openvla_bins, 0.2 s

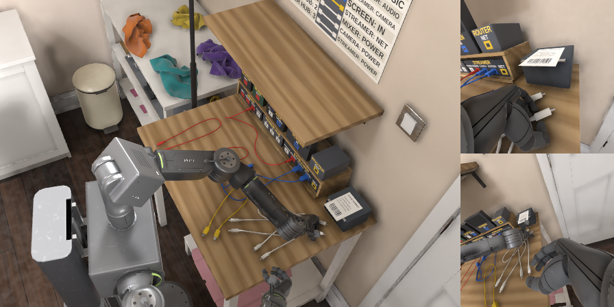R 114 341 1274, -42 -34 84, 87 10 48, 18, tips 13 24 105, 20 55 105, 6 54 106, -8 34 55, -18 33 50. L 308 283 1576, 42 68 60, -33 73 -60, 12, tips 15 -22 90, 15 -57 92, 6 -36 62, -8 -34 55, -18 -32 50. Base. Camera 1395, 4 -62 -78

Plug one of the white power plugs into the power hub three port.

128 128 128 128 128 128 56 128 128 128 128 128 128 128 128 128 128 128 128 128 128 128 128 128 128 128 128 128 38 127 128 128 128 128 128 128 128 128 128 128 128 128 128 128 128 128 128
